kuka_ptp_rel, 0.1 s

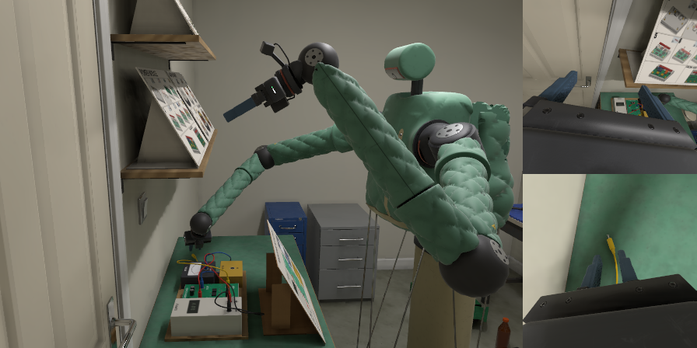R joints 65 49 -94 89 42 -95 -46, 791 -468 70, 6 -65 -76, -100 -10 0, 30. L joints 60 53 -19 119 -112 83 23, 767 339 723, 78 -37 -50, -40 -91 4, 110. Torso joints 848. Base. Camera 957 1260 793, -26 -94 -22, -97 26 0

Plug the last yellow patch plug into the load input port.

R: PTP_REL {A1 -0.24, A2 -0.27, A3 -0.42, A4 -0.51, A5 -1.02, A6 0.08, A7 0.13}
